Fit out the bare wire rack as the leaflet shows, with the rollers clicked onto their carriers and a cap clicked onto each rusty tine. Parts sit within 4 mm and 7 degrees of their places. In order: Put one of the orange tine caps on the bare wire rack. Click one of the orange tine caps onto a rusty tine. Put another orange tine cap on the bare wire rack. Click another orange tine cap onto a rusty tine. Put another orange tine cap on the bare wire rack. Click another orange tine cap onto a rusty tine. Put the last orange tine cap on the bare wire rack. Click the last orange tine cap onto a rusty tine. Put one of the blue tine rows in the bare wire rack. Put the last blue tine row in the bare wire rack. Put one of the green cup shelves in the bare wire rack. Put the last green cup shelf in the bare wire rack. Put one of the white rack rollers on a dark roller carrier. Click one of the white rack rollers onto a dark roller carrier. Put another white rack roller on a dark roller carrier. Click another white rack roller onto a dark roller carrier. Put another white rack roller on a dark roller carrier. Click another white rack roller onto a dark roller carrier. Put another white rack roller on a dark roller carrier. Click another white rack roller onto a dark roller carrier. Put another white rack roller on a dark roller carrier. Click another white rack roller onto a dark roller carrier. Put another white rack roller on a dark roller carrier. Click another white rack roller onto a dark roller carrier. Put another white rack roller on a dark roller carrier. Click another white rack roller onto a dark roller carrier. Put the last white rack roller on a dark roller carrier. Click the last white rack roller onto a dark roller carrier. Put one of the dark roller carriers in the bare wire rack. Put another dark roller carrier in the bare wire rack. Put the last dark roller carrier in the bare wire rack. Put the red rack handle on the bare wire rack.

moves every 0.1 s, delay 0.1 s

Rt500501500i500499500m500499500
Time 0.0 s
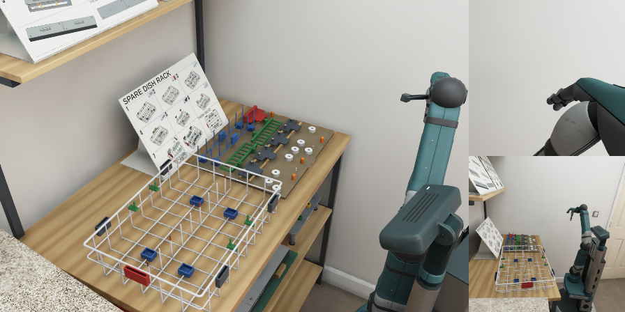C537 R631663530515588546537452580096t515488623i521606624m504606625e603712448

R495505508498497501500t500512501i500488501m500488500
R487512519496492501500t500511501i500486501
R478519530493488501500t500514501i500487500m500488500
R471523535492485502500t500513500i500488500m500488500
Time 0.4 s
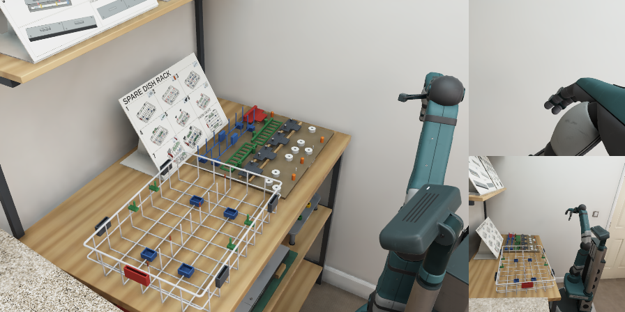C537 R628666535511590543531456584080t515499624i521593625m504596625e604711448

R466524536491485502500t500512500i500488500m500488500
R463524534491485501500t500512500i500488500m500488500
R459523531491484501500t500511500i500488500m500488500
R456523529491485500500t500510500i500488500m500488500
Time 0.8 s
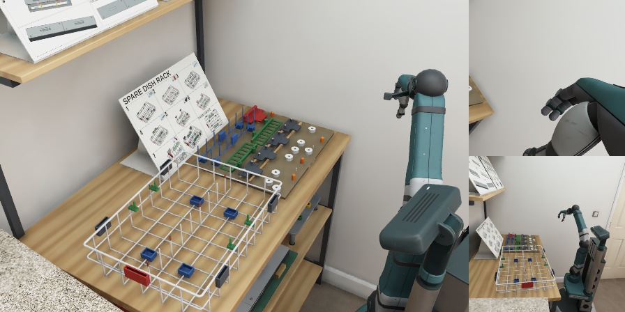C537 R615676549502595532513468594051t515513625i521578625m504581625e608710455

R454523527491485500500t500509500i500489500m500488500
R452523525492485500500t500510500i500495500m500495500
R451523521492486500500t500503500i500497500m500494500
R449522518492486499500t500504500
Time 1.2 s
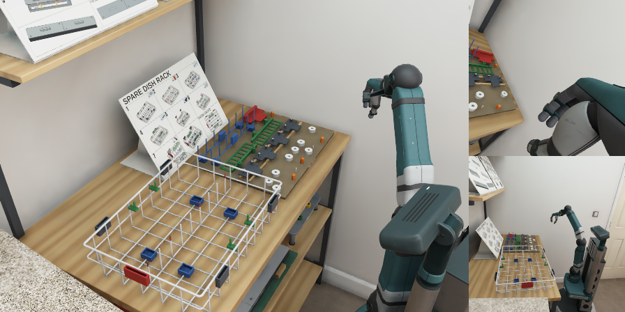C537 R597685559497598521493479598028t515525625i521567625m504569626e609710464

R448521515492486499500t500504499i500496499m500498499
R447521513493486498500t501515496i500490497m500496498
R447521509493487498500t500505499i500497499m500498499
R447520507493487498500t501509498i500495499m500496500
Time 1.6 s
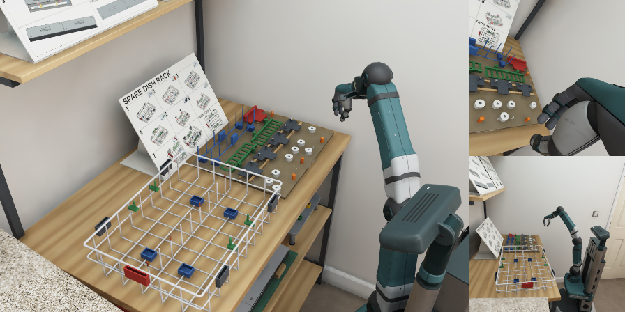C537 R577694565498600509474490596013t516534623i521560624m504564624e606711474

R451517504494489498500t499493502i500506502m500502501
R458515502495491498500m500502501
R471510500497494499500
R485505499498497500500
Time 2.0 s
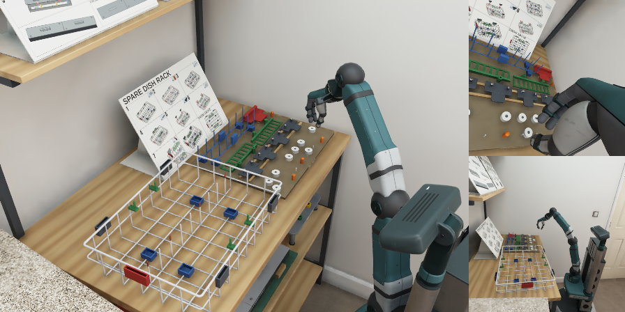C537 R560701567500600501460499592020t515530624i521564625m504565625e600713483

hold
hold
hold
hold
hold
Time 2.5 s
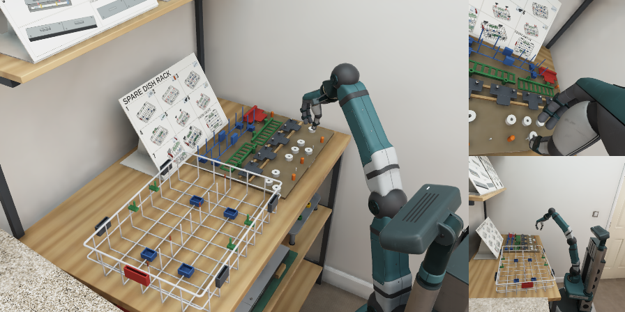C537 R558702566500600500459500591022t515528624i521565625m504565625e599713485

hold
hold
Re502495496
Re503492493
Re505489490
Re506484486
Re508480483
Re508480483
Re508480483
Re508480483
Re508480483
Re508480483
Re508480483
Re508480483
Re508480483
Re508480483
Re508480483
Re508480483
Re508480483
Re508480483
Re508480483
Re508480483
Re508480483
Re508480483
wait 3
Re502497497
R500501500e503493493
Re505488489
Re506484486
Re507482485
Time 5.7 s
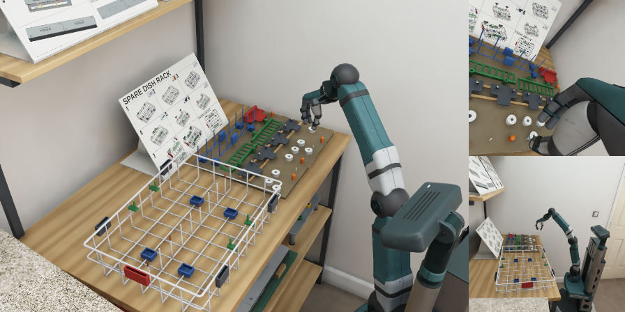C537 R558702566500600500459500591022t515528624i521565625m504565625e600712483

Re507481485
Re507481485
Re507481485
Re507481485
Re507481485
Re507481485
Re507481485
Re507481485
Re507481485
Re507481485
Re507481485
Re507481485
Re507481485
Re507481485
Re507481485
Re507481485
Re507481485
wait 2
R500499500
R500497500e500497500
R500494500e500494500
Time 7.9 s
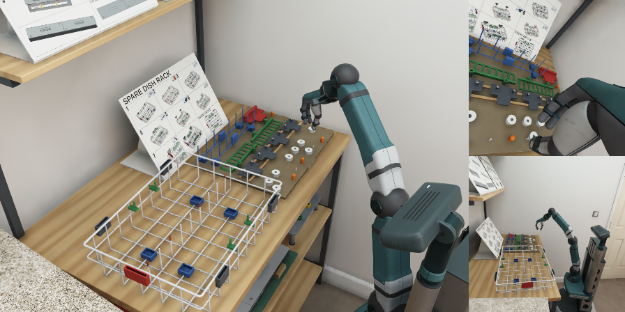C537 R558702566500600500459500591022t515528624i521565625m504565625e600712483

R500491500e500490499
R500487500e500487499
R500484500e500483499
R500480500e500480500
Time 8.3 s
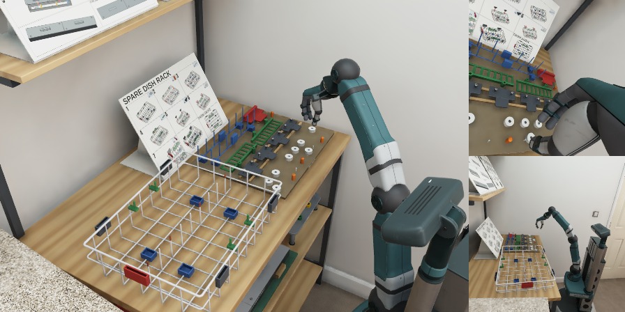C537 R558697566500600500459500591022t515528624i521565625m504565625e600708483

R500478500e500479501
R500475500e498479504
R500473500e497480506
R500474500e498479504
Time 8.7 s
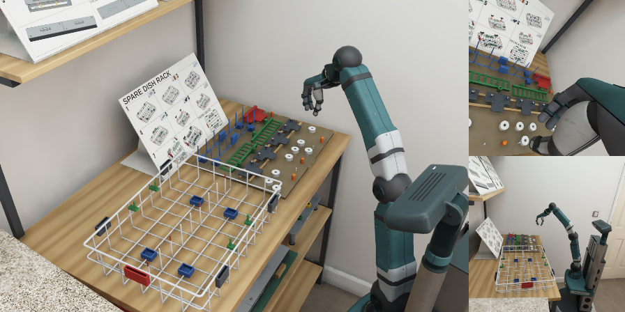C537 R558688566500600500459500591022t515528624i521565625m504565625e599700484

R500477500e499478502
R500478500e500478500
R500479501e500478500
R500478501e500478500
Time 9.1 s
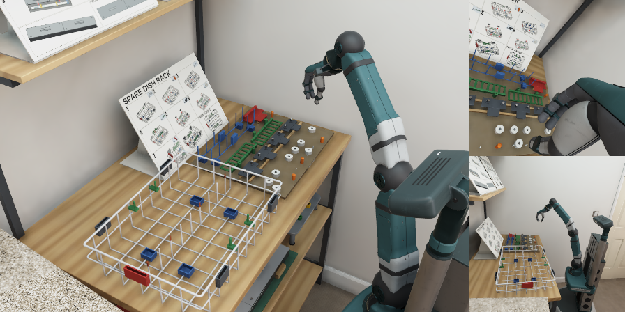C537 R558679566500600500458500591022t515528624i521565625m504565625e599691485

R500478500e500478500
R500479500e501478499
R500478500e500478500
R500478500e501477499
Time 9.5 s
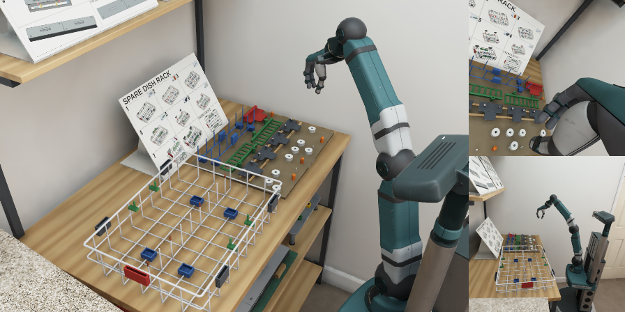C537 R557669566500600500459500591022t515528624i521565625m504565625e599682485

R500477500e500477499
R501477500e500478501
R500477500e500479501
R500479500e500478500
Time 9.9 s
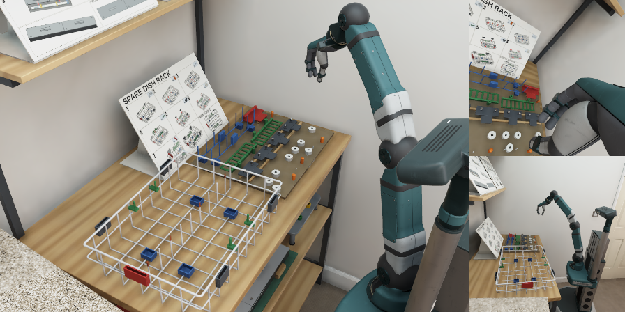C537 R558659566500600500459500591022t515528624i521565625m504565625e599673485

R500479500e501478499
R500479500e501478499
R500479500e501478499
R500479500e501478499
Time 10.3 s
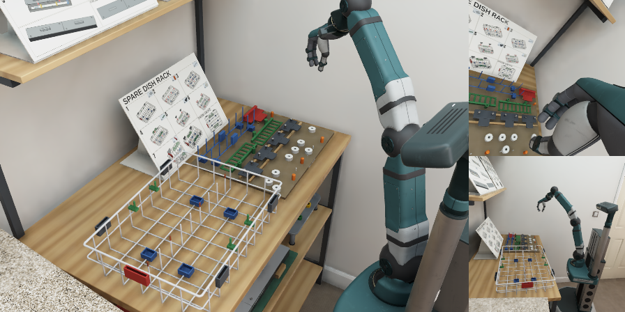C537 R557651566500600500459500591022t515528624i521565625m504565625e599664485

R500477500e500478501
R500477500e500478500
R500477500e500478501
R500478500e500478499
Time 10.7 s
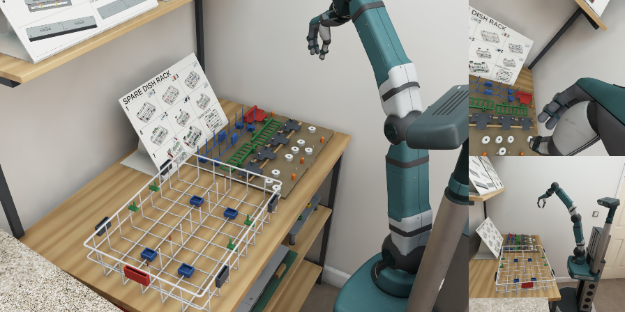C537 R557642566500600500459500591022t515528624i521565625m504565625e599655485

R500478500e500478500
R500479500e501478499
R500478500e500478500
R500478500e500478500
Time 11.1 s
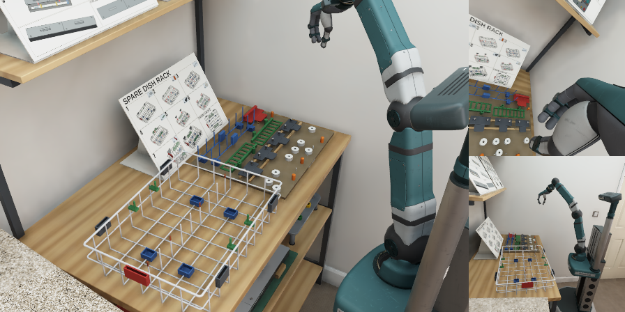C537 R557633566500600500458500591022t515528624i521565625m504565625e599646485

R500478500e500478500
R501479500e500478500
R501479500e500478500
R500480500e501478499
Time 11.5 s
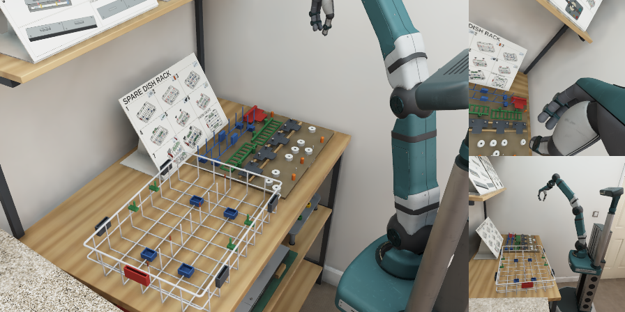C537 R558624566500600500459500591022t515528624i521565625m504565625e599637485

R500479500e500478499
R500478500e500479501
R500478501e500479501
R500479501e500478500
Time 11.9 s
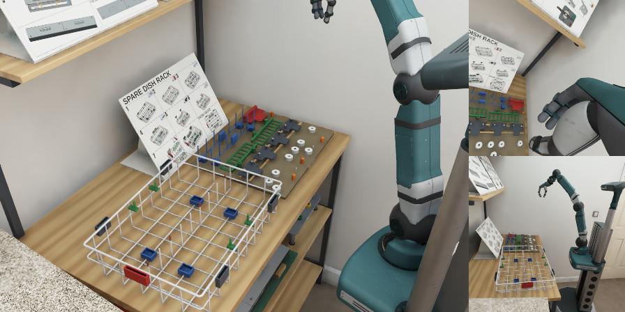C537 R558615566500600500459500591022t515528624i521565625m504565625e599628485

R500478500e500478499
R500479499e501477498
R500482500e502477495
R500485500e503477493
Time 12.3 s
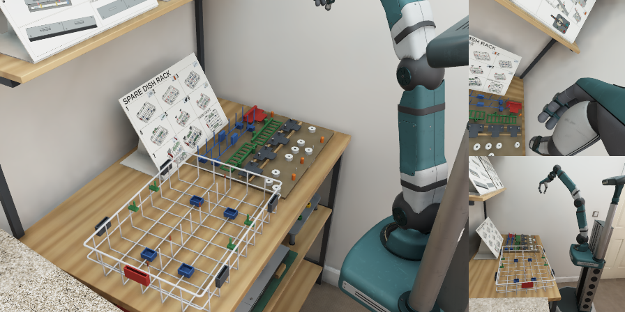C537 R558606566500600500459500591022t515528624i521565625m504565625e599619485

R500489500e502484495
R500492500e501491498
R500496500e500497501
hold
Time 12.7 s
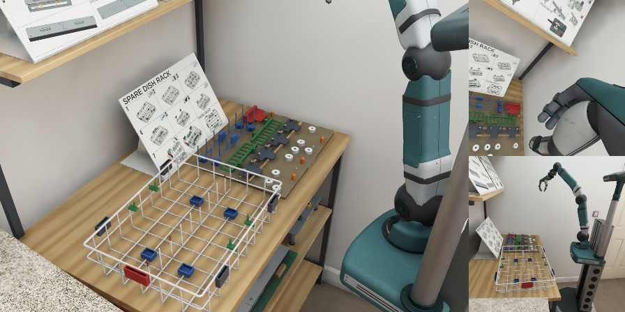C537 R557602566500600500459500591022t515528624i521565625m504565625e600612483

hold
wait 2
R500498500
R500493500e500493500
R500486500e500485499
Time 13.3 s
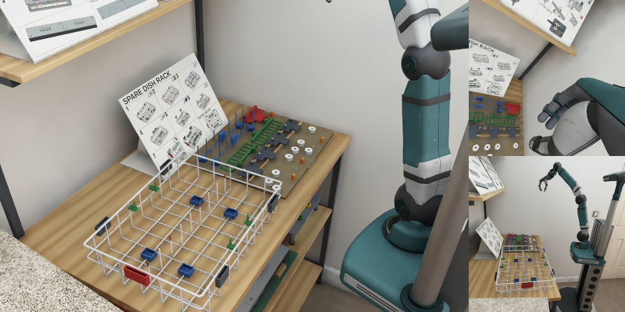C537 R558602566500600500459500591022t515528624i521565625m504565625e600612483

R501479500e500479500
R501475500e498479504
R500472501e496480508
R500474500e498479505
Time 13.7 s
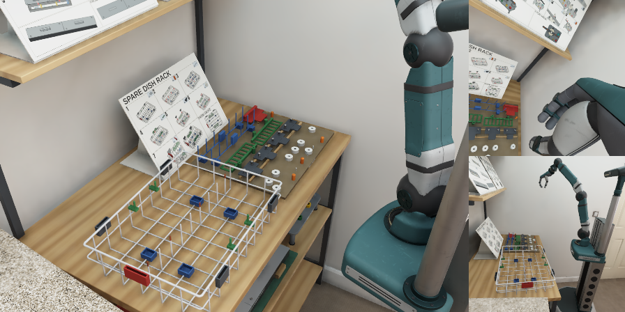C537 R558593566500600500459500591022t515528624i521565625m504565625e599605484

R500477500e500478501
R500479500e501477499
R500478500e500477499
R500477500e499478501
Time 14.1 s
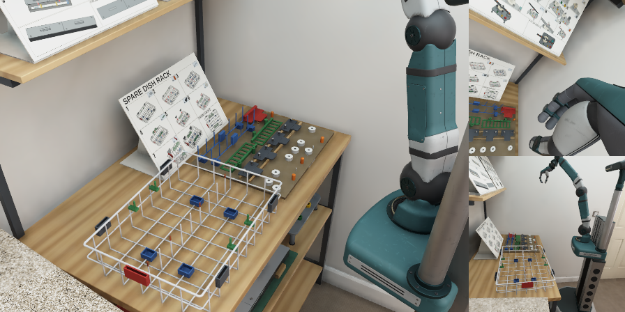C537 R558584566500600500459500591022t515528624i521565625m504565625e599596485

R500477500e499479501
R500479500e500478500
R500479500e500478499
R500478500e500478500
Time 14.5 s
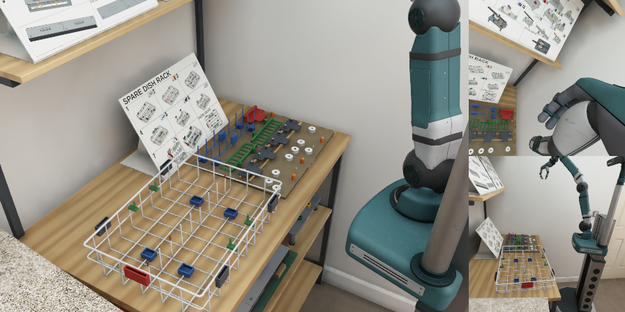C537 R558574566500600500459500591022t515528624i521565625m504565625e599587485

R500478500e500478500
R500480500e501477497
R500485500e504475492
R500491500e503483493
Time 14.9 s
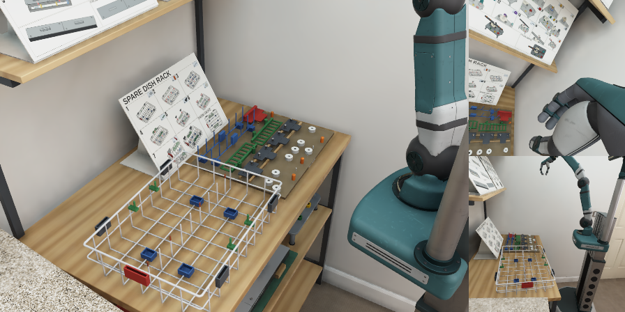C537 R557565566500600500459500591022t515528624i521565625m504565625e599578485

hold
hold
hold
hold
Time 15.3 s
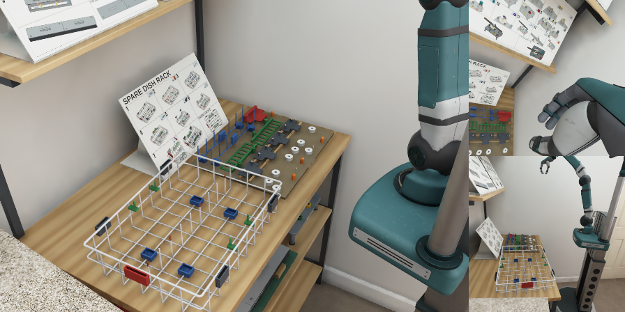C537 R557564566500600500458500591022t515528624i521565625m504565625e600573483

hold
Rt501499500i500502500
Rt500491502i499512502m500492494
Rt500476502i497526502m501480476
Rt500466499i495531499m502479459
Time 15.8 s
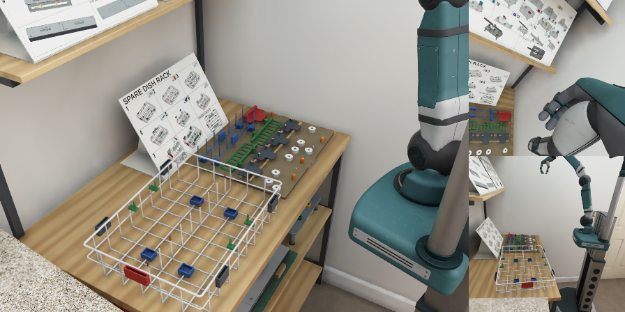C537 R557564566500600500458500591028t515523626i521573627m504560621e600574483

Rt500469497i495527496m502488463
Rm501499476
Rm500500489
Rm500500495
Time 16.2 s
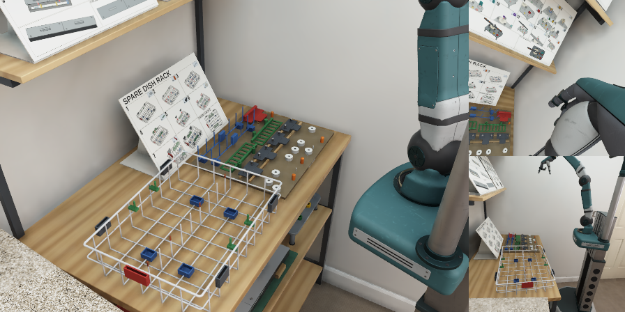C537 R557564566500600500458500591070t515489623i515605624m506544578e600574483

hold
R502509501t501516501i500489501
R505525502500501500500
R508540501500502500500t500514501i500486501
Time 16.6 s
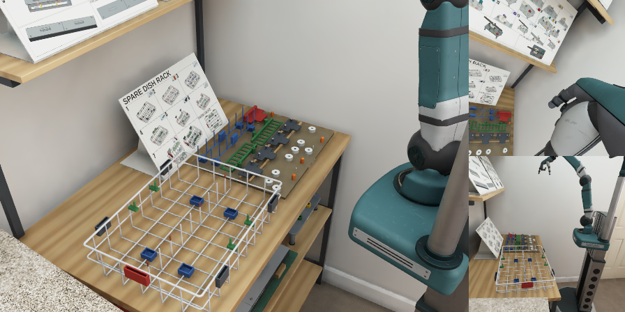C537 R558567567500600500459500591059t515496624i515598625m506543575e600573482

R510549501500502500500t500512500i500487500
R510553502500503500500t500513500i500487500
R510555503t500513500i500489500
R511555503500502500500t500511500i500488500
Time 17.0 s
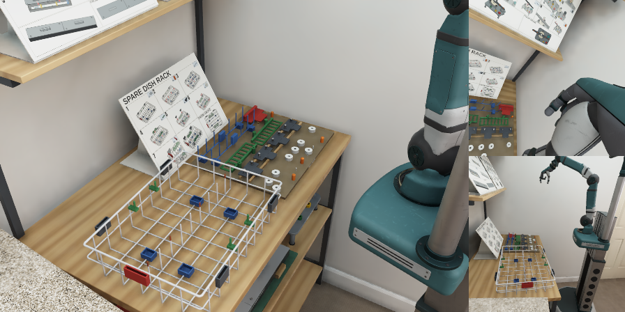C537 R561587567500600500462500592034t515513625i515582625m506543575e607571469

R511554502500503500500t500509500i500488500
R511554502t500508500i500488500
R511555503501502500500t500508500i500495500
R511555503501502500500t500503500i500496500
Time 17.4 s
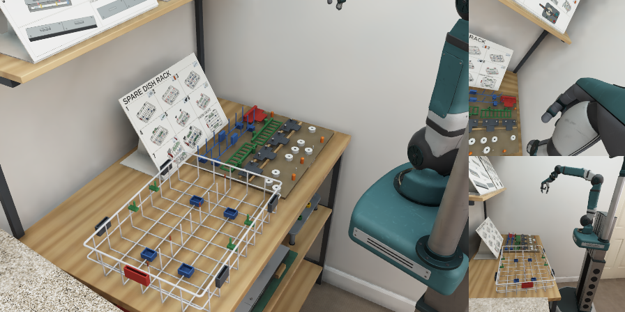C537 R565610568500600500465500594016t515524625i515568626m506543575e610571461

R511554502500503500500t500500499
R510554502500503500500t500506498i501491498m500500498
R510554502500503500500t500501500i500499500m500501499
R511554502t501508499i501493498m500500499
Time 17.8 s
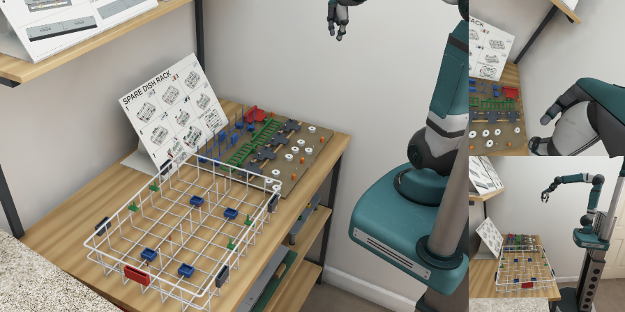C537 R569633569500600500469500595009t515529624i516562625m506543574e610571459

R511554501500502500500t501514496i502488496m500500497
R511555501500502500500t499499501i499503501m500500501
R511555502500503500500t499494502
R511554502500503500500
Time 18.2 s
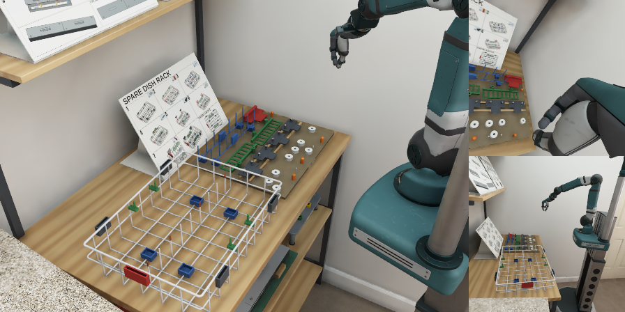C537 R574655569500600500472500596001t515535623i516559624m506543573e609571463

R510555501
R510555501501502500500i500501500
R511555501501503500500
R511555501500503500500
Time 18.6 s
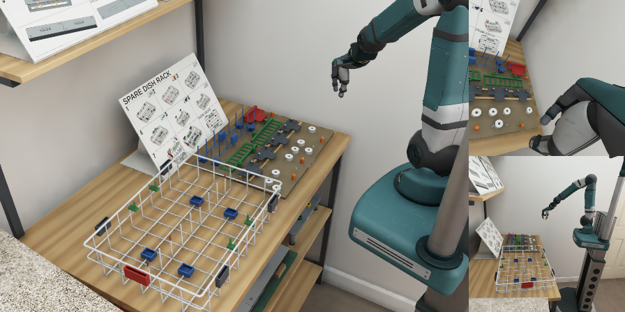C537 R577678570500600500475500597010t515529625i515565626m506544575e606571473

R511554501500502500500
R511554501500502500500
R510553501500503500500
R509549500
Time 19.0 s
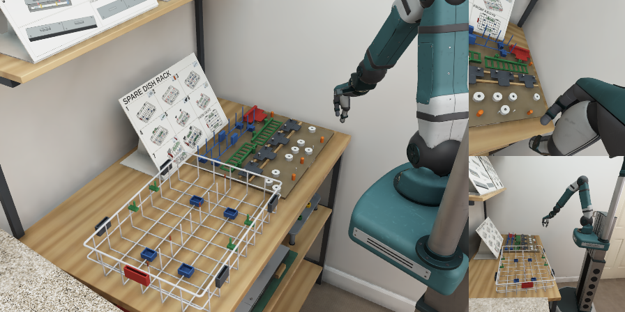C537 R582700570500600499479501598010t515529625i515565626m506544575e603575490

R508541500501502500500
R506528500
R504513500
hold
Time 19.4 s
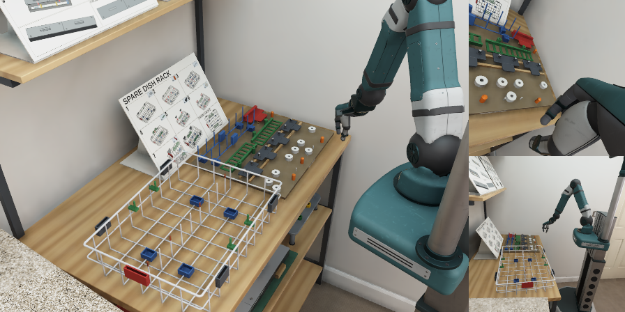C537 R584715570500600500481500598010t515529625i515565626m506544575e601582505

hold
R500500500
B504500504
B517500516
